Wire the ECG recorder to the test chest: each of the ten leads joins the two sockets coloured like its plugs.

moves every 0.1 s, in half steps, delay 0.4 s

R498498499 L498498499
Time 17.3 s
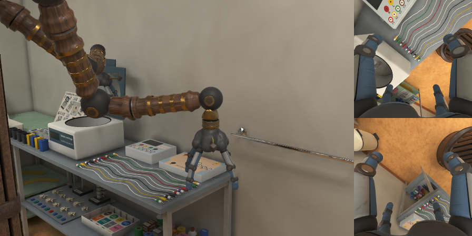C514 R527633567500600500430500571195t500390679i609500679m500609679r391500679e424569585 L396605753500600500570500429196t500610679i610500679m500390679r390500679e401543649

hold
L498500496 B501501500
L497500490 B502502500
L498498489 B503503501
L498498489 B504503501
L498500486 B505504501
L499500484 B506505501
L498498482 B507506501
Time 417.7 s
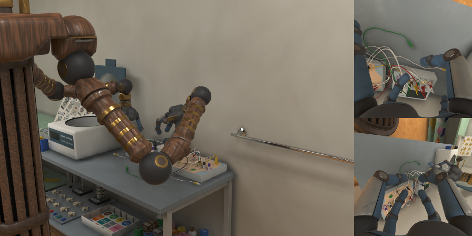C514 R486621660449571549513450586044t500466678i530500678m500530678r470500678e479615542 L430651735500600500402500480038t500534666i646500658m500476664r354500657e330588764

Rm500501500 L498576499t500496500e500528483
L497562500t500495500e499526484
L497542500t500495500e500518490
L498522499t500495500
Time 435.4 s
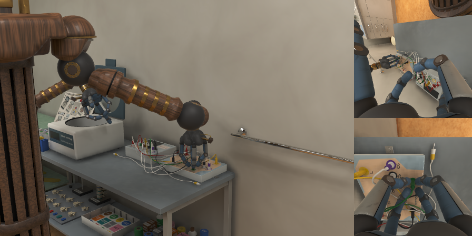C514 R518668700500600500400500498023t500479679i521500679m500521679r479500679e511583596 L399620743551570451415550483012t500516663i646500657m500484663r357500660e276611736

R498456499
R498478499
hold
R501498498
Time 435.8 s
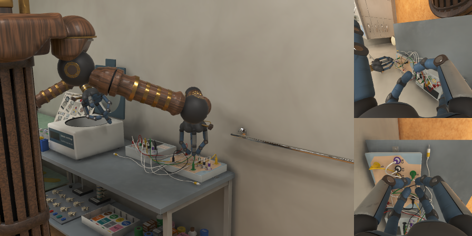C514 R518650700500600500400500498023t500479679i521500679m500521679r479500679e514574595 L399620743551570451415550483012t500516663i646500657m500484663r357500660e276611736

hold
hold
hold
Lt500512508i495500504m500489508r501500501
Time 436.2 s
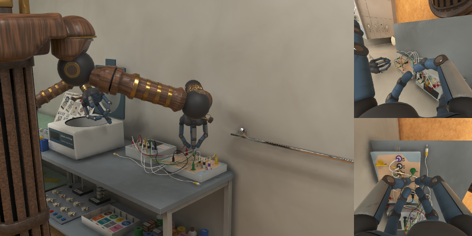C514 R518646700500600500400500498023t500479679i521500679m500521679r479500679e515573595 L399620743551570451415550483012t500516663i646500657m500484663r357500660e276611736

Lt500540519i484500512m500460519r513500509
Lt500570519i472500517m500428518r526500515
Lt500574506i471500516m500424507r529500515
Lt500552496i479500509m500445496r520500509
Li490500504
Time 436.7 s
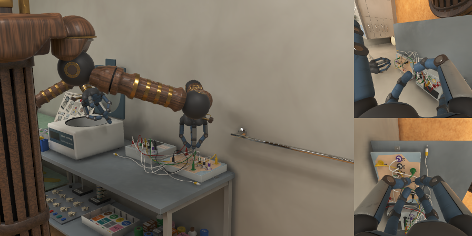C514 R518646700500600500400500498023t500479679i521500679m500521679r479500679e515573595 L399620743551570451415550483026t500523668i643500661m500478668r358500661e276611736

Lr504500502
Lm500496499
Ri501500500 Lt500501500
Rt500490504i515500505m500510504r484500506
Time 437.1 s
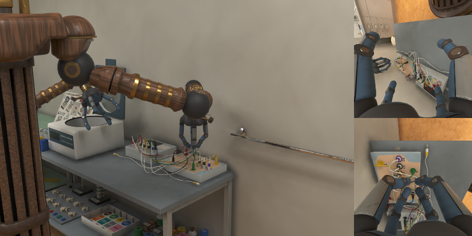C514 R518646700500600500400500498023t500479679i521500679m500521679r479500679e515573595 L399620743551570451415550483189t500605680i612500678m500397681r388500678e276611736

Rt500462509i549500509m500538509r447500509
Rt500436505i589500498m500567505r402500494
Rt500438499i597500481m500574496r399500476
Rt500450491i568500477m500553491r431500472
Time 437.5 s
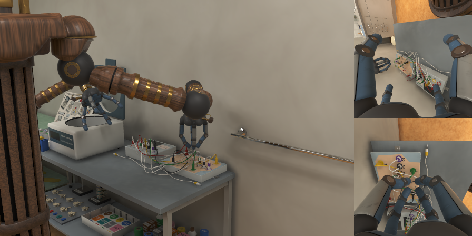C514 R518646700500600500400500498023t500479679i522500679m500521679r479500679e515573595 L399620743551570451415550483196t500610679i610500678m500390679r390500679e276611736

Ri533500482
Ri514500490r486500489
Ri512500490
hold
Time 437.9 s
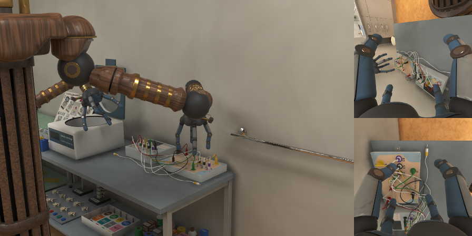C514 R518646700500600500400500498164t500410685i618500677m500593685r376500674e515573595 L399620743551570451415550483196t500610679i610500678m500390679r390500679e276611736

Rt500514500i506500495m500495500 Lt500494500i493500500m500506500r505500500
R498498496500502500500m500489500 Lt500488500i488500500m500512500r511500500
R500500493500510500500m500488500 Lt500489500i488500500m500512500r511500500
R502500490500520500500t500505499m500489499 Lt500491500i488500500m500512500r511500500
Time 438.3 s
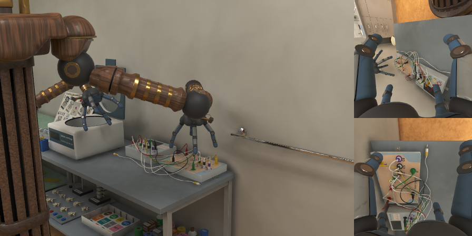C514 R518646700500600500400500498195t500390679i642500661m500609679r355500658e515573595 L399620743551570451415550483196t500610679i610500678m500390679r390500679e276611736

R503502485500532500500t500504500m500489500 Lt500494500i488500500m500512500r511500500
R503504478500544500500t500504500m500489500 Lt500495500i488500500m500512500r511500500
R504504473500552500500t500506500m500488500e495516482 Lt500495500i488500500m500512500r511500500
R505504472500558500500t500507500m500488500e495516482 Lt500493500i488500500m500512500r511500500
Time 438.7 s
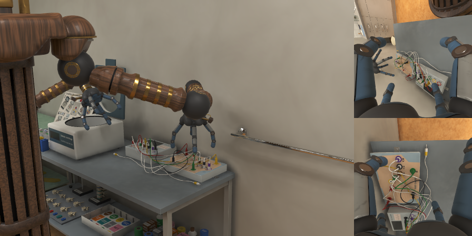C514 R518646699500600500400500503173t500405679i646500657m500597679r354500658e514574594 L399620743551570451415550483176t500598679i597500679m500403679r402500679e276611736

R506506470500560500500t500508500m500488500 Lt500492500i488500500m500512500r511500500
R505508472500560500500t500508500m500488500 Lt500491500i488500500m500512500r511500500
R507506473498562499500t500508500m500488500 Lt500491500i488500500m500512500r511500500
R505506472498562499500t500508500m500488500 Lt500491500i488500500m500512500r511500500
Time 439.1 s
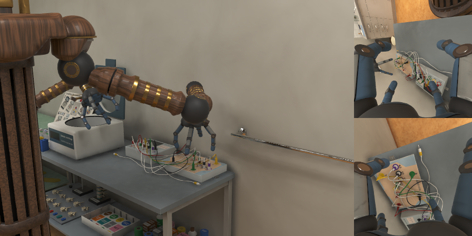C514 R519647695500600500407500538152t500412679i646500657m500583679r354500658e513578589 L399620743551570451415550483153t500590679i582500679m500418679r416500679e276611736

R505506472500560500500t500508500m500488500e490522483 Lt500491500i488500500m500512500r512500500
R506506470500560500500t500508500m500488500 Lt500491500i488500500m500512500r512500500
R506504470500562500500t500510500m500488500 Lt500489500i488500500m500512500r512500500
R505506472500562500500t500512500m500488500 Lt500488500i488500500m500512500r513500500
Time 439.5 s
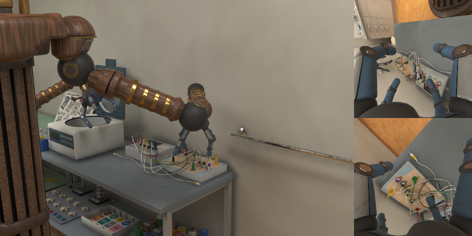C514 R521649689500600500435500576127t500422679i646500657m500568679r354500658e511585584 L399620743551570451415550483127t500579679i567500679m500432679r429500679e276611736

R505506472500560500500t500512500m500488497 Lt500488500i488500500m500512500r513500500
R505506472500560500500t500512500m500488492e485524487 Lt500487500i488500500m500512500r513500500
R508506471498562499500t500512500m500489490e486522488 Lt500487500i488500500m500512500r513500500
R506506470497562500500t500513497m500489487e486520488 Lt500487500i489500500m500512500r513500500
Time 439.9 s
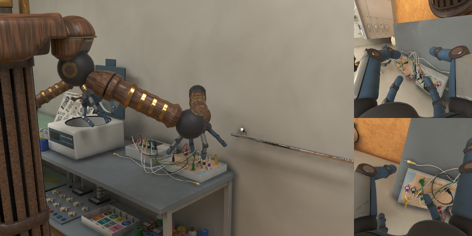C514 R522650683500600500478500597101t500433679i646500657m500554679r354500658e508591579 L399620743551570451415550483099t500566679i553500679m500447679r444500679e276611736

R505508472500560500500t500513492m500489491e497502483 Lt500487500i495500500m500506500r506500500
R506512475500556500500t500511489m500489495e498500482 Lt500487500i496500500m500505500r506500500
R504524476500548500500t500510488m500490499e489516488 Lt500497499i494500498m500506498r507500498
R503542482500536500500t500512492m500488500 Lt500489495i480500492m500519492r521500492
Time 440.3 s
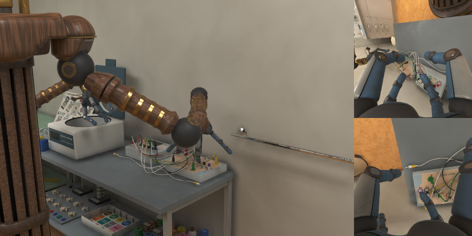C514 R524652677500600500525500597069t500450679i646500657m500538670r354500658e504597575 L399620743551570451415550483068t500549679i538500679m500461679r460500680e276611736

R501560488500524500500m500489500 Lt500496500i499500500m499500500r501500500
R500576493500512500500t500507498m500494499 Lt500490497i490500496m500510496r511500495
R499576494500504500500t500504499m500496499 Lt500504502i509500504m500491504r491500503
R498566496t500504500e485518504 Lt500502502
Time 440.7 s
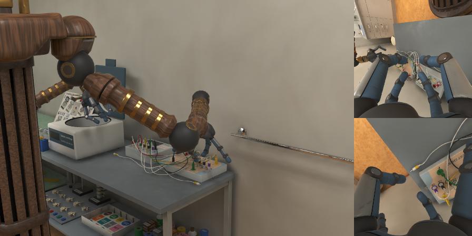C514 R525656672500600500561500579040t500465666i646500657m500525663r354500658e501600570 L399620743551570451415550483048t500537679i531500678m500470678r469500678e276611736

R498548499501500498500t500505500 Li509500503m500491503
R498526499t500505500 Li504500501
R498510499t500505500 Lr498500501
Rt500505500
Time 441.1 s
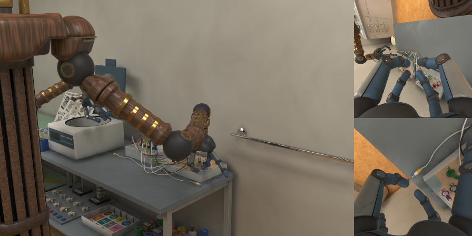C514 R526672670499600500568501574023t500474663i646500657m500517663r354500658e496607570 L399620743551570451415550483038t500531677i526500677m500474677r474500676e276611736

Rt500502499m500497499
Rt500506495i497500503m500489493r505500504
Rt500502499i499500501m500498499r500501500
R498500499t500506497i497500503m500494495r504500504
